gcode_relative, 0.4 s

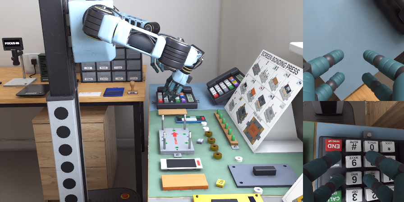R 359 11 59, -46 26 -85, 13 97 23, 31, tips 19 -24 131, 19 24 131, -19 21 130, -19 -22 130. L 374 287 111, 21 -23 -95, -74 -68 0, 25, tips 19 20 131, 19 -21 131, -19 -21 131, -19 20 131. Base. Camera 110 -1344 501, 12 94 -33, 99 -13 -2

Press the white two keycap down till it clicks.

T1 G91 G1 X0.8 Y0.2 Z12.2 A0.0 B0.0 C0.0 S31.0
